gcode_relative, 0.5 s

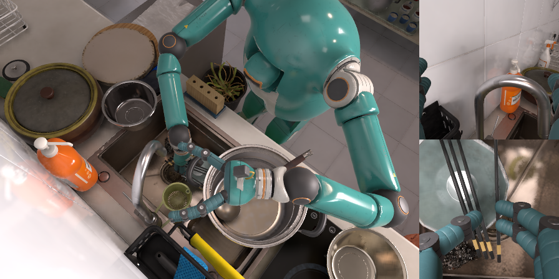R 476 72 137, -2 11 -99, 90 44 3, 13, tips 0 -16 146, 12 14 146, -12 15 146. L 577 260 651, 82 -57 -7, -57 -82 -3, 126, tips 0 75 145, 12 -74 147, -12 -74 147. Base. Camera 640 433 1228, -25 -34 -91, -85 52 4

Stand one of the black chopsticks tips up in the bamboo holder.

T1 G91 G1 X2.9 Y7.7 Z-12.4 A0.0 B0.0 C0.2 S12.4
T1 M100 (thumb) 0.0 0.9 -0.3
